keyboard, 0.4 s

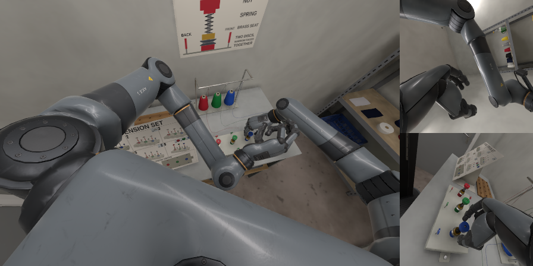R 273 637 337, 0 100 0, -100 0 7, 21, tips 17 21 124, 26 72 125, 6 44 75, -13 40 67. L 237 362 216, 41 1 91, -74 58 33, 50, tips 17 -13 123, 27 -80 124, 6 -80 125, -13 -40 66. Base. Head 22 62. Camera 741, 0 88 47, 100 0 0

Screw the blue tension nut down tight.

R> a2 s2 q31 x1 L> x1
